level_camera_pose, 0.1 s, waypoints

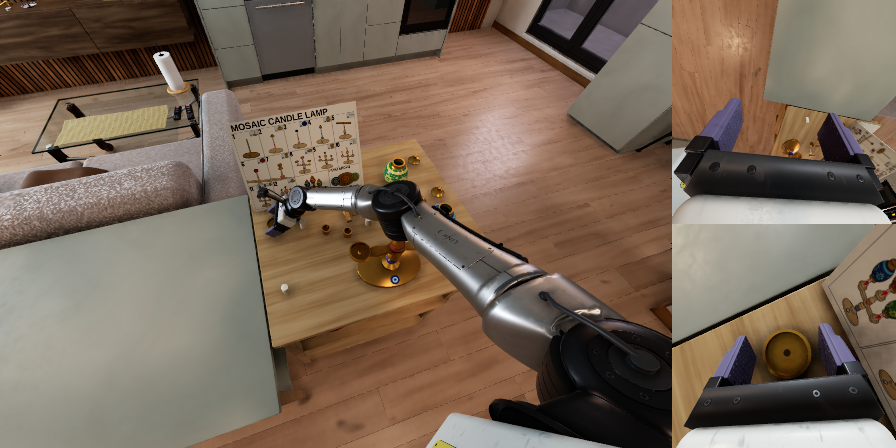R -216 726 474, -71 71 -2, -3 0 100, 78. L -405 305 -81, 0 100 0, -35 0 94, 94. Base. Camera 750, 0 84 54, 100 0 0
R446682369429571498497500600078 L399576230500600500465500594094 B500500500

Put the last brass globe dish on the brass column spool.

R446681369429571497496500600038 L399576230500600500466500594094
